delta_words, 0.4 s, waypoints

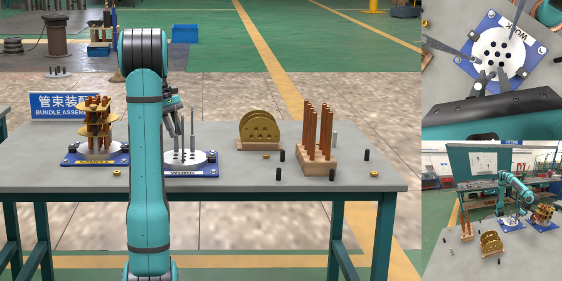R -117 579 1801, 35 88 -30, -64 -1 -77, 26. Base. Camera 680, 0 32 95, 100 0 0

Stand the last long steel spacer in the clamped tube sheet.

R right 1 up 111 tipaway 0 B500500500
